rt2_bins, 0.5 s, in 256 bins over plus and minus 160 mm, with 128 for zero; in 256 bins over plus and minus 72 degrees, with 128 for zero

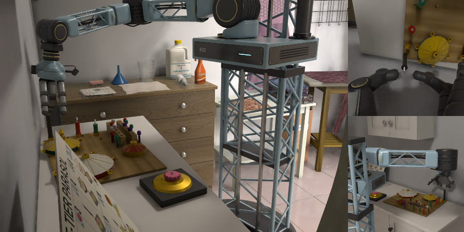R 674 -359 943, 16 -3 -99, 18 98 0, 32, tips 0 -29 158, 30 124 157, 0 26 160, -30 124 157. Base. Camera 1055 896 1283, -58 -75 -30, -79 62 -2

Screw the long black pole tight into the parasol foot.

0 134 124 113 127 121 128 203 128 128 128 128 128 128 128 128 128 128 128 128 128 128 128
